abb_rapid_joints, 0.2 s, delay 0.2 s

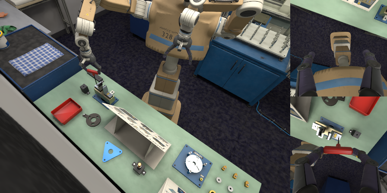R joints 125 47 -141 85 -68 25 -150, 410 -458 257, -1 1 -100, 3 -100 -1, 73, tips 0 -47 146, 0 43 147. L joints 140 0 -99 102 -68 47 -73, 281 38 416, 0 0 -100, 0 -100 0, 126, tips 0 75 146, 0 -74 147. Torso joints 657. Base. Camera 989 41 1004, -56 -13 -82, -31 95 6
T_ROB_R: MoveAbsJ [125.3,47.3,-141.1,85.1,-68.2,25.4,-149.7], vmax, fine, tool0;
T_ROB_R: g_MoveTo 73.0;
T_ROB_R: Set_thumb [0.0,-46.5,145.8];
T_ROB_R: Set_index [0.0,43.1,146.5];
T_ROB_L: MoveAbsJ [140.1,0.2,-99.0,101.9,-68.2,46.7,-72.9], vmax, fine, tool0;
T_ROB_L: g_MoveTo 126.1;
T_ROB_L: Set_thumb [0.0,74.6,146.0];
T_ROB_L: Set_index [0.0,-74.1,146.5];
Set_torso [656.8];
Set_base [0.0,0.0,0.0];

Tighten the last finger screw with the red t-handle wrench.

T_ROB_R: MoveAbsJ [121.9,49.2,-135.2,84.7,-71.8,21.9,-150.8], vmax, fine, tool0;
T_ROB_R: g_MoveTo 58.1;
T_ROB_R: Set_thumb [0.0,-14.0,139.2];
T_ROB_R: Set_index [0.0,-2.3,133.3];
T_ROB_L: MoveAbsJ [140.0,0.2,-99.0,102.0,-68.2,46.6,-72.9], vmax, fine, tool0;
Set_base [-0.1,0.0,0.0];
